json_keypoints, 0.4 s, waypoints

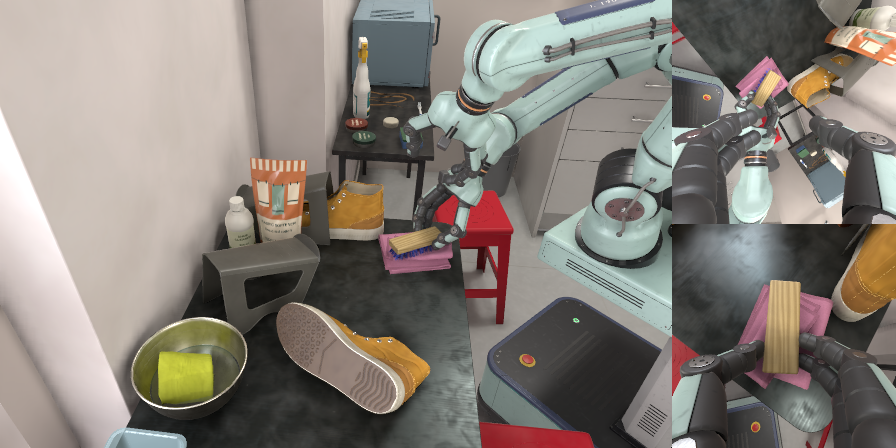R 356 449 48, 13 50 -86, 97 -24 1, 39, tips 0 -34 176, 15 27 178, -15 27 178. L 298 536 300, 47 -15 -87, 82 44 36, 66, tips 0 45 177, 15 -44 178, -15 -43 178. Camera -258 1203 771, 64 -49 -59, -61 -79 0
{"right": {"points": [340.6, 389.3, 151.0, 327.9, 455.8, 47.7, 384.8, 441.8, 48.3], "thumb": [0.0, -34.2, 176.2], "index": [15.2, 26.8, 178.2], "middle": [-15.2, 27.2, 178.4]}, "left": {"points": [241.9, 554.2, 404.3, 333.3, 554.9, 315.5, 262.8, 517.1, 284.2], "thumb": [0.0, 45.0, 176.9], "index": [15.2, -43.5, 178.0], "middle": [-15.2, -43.2, 177.8]}}

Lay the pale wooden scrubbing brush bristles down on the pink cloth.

{"right": {"points": [340.8, 389.7, 150.7, 325.2, 456.7, 47.3, 387.7, 441.3, 47.9], "thumb": [0.0, -37.5, 176.3], "index": [15.2, 30.6, 178.6], "middle": [-15.2, 30.9, 178.8]}, "left": {"points": [243.0, 554.0, 404.5, 334.2, 554.8, 315.3, 262.9, 516.3, 284.3], "thumb": [0.0, 44.9, 176.4], "index": [15.2, -44.0, 177.5], "middle": [-15.2, -44.1, 177.6]}}
